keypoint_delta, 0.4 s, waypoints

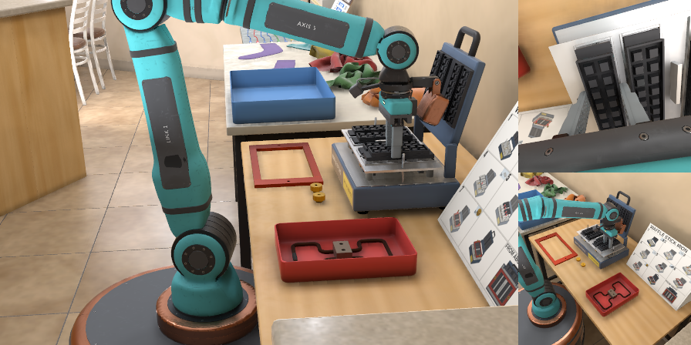R 280 505 1472, 0 100 0, -6 0 100, 42. Camera 639, -1 35 94, 100 3 0

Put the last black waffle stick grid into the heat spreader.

R499510500501499509503499489
